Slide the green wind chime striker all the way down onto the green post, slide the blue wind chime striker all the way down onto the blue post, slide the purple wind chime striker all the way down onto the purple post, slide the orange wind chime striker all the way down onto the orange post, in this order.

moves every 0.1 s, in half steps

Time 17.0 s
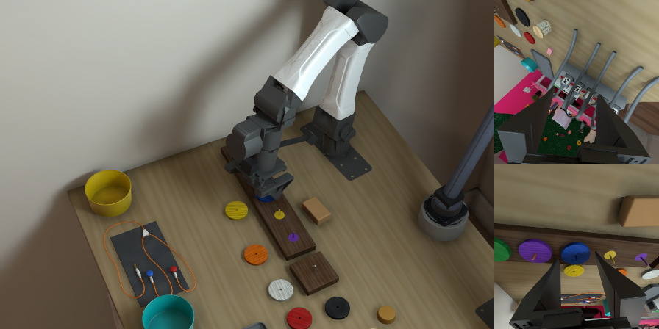C549 R508854537482597483571500430062 L584828408430571500538539416075

R475462552499550501500
R464476576499566501500
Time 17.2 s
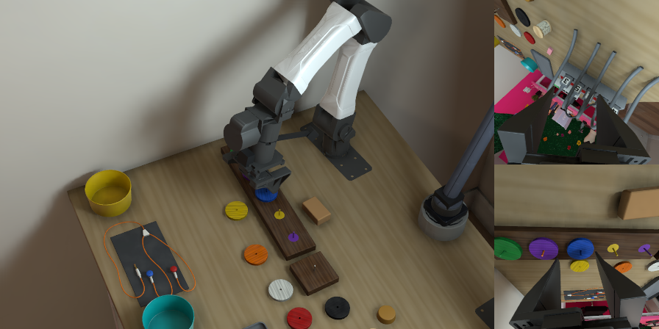C549 R506850541480597485561500421062 L584828408430571500539539416075

R464492578500568500500
R475504557500550500500
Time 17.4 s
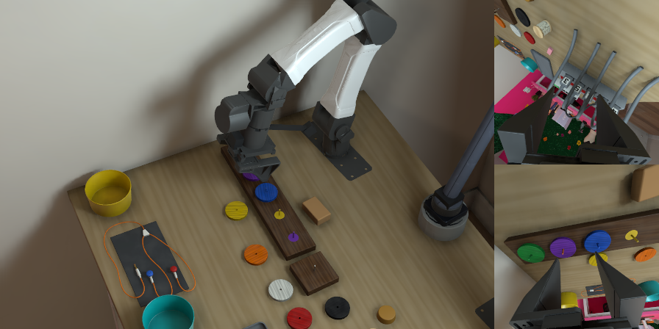C549 R502849548476597489541500409062 L584828408430571500538539416075

R488510534501530499500
R498510516
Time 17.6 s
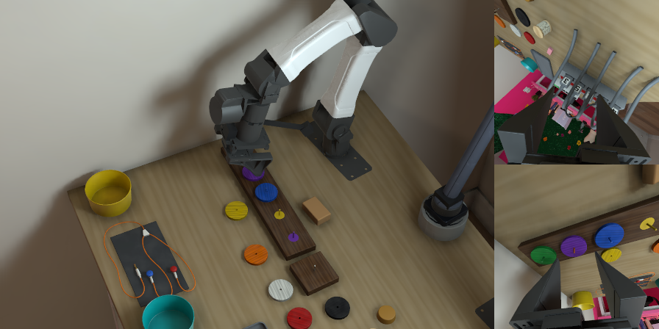C549 R501850552476597492531500405062 L584828408430571500538539416075

R500508506
hold
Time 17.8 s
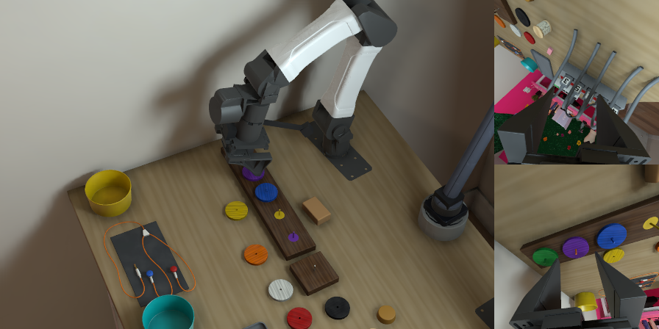C549 R501850552476597493530500404062 L584828408430571500538539416075

hold
hold
R497514500
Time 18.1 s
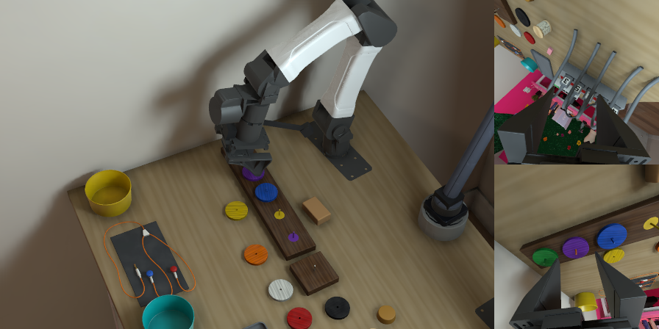C549 R501851552476597493530500405062 L584828408430571500538539416075

R497526500501502501500
R496530501
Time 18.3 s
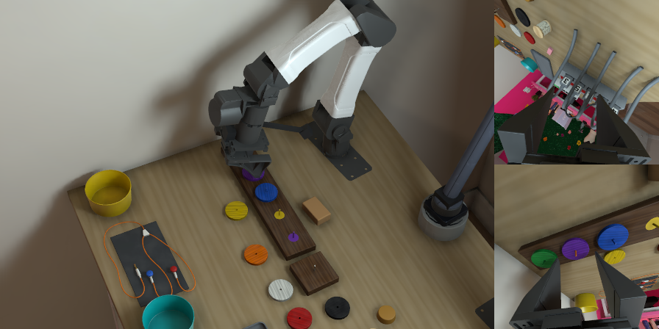C549 R501853552476597493530501404062 L584828408430571500539539416075

R499526501500502503494
R497520500
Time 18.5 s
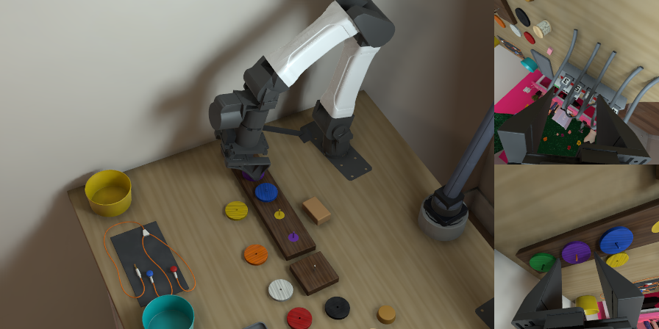C549 R501855552475597493529501404056 L584828408430571500538539416075

R500516500500502500460
R500508500501500499460
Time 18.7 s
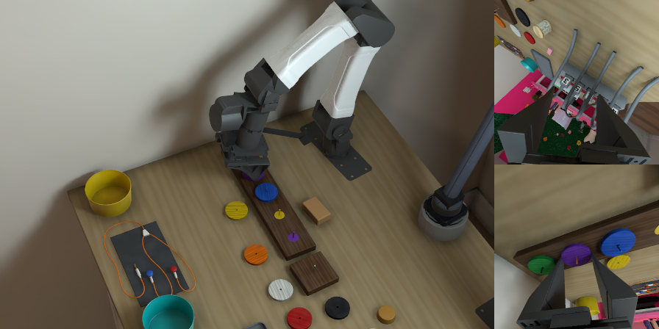C549 R501856552475596493529500404048 L584828408430571500538539416075

R500504503501500499490
R499502499500500500490
R497498497500500500490
R496490501
